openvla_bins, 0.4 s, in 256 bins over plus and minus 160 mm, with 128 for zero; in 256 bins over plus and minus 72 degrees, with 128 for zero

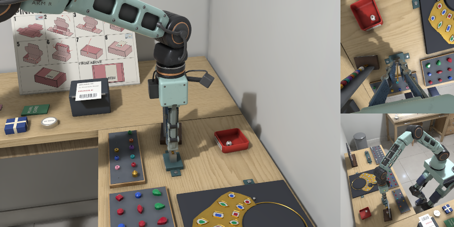R 4 65 888, 2 85 52, 16 51 -84, 15. Base. Camera 594, -2 -85 -52

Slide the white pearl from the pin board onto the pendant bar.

128 128 128 128 128 128 48 128 128 128
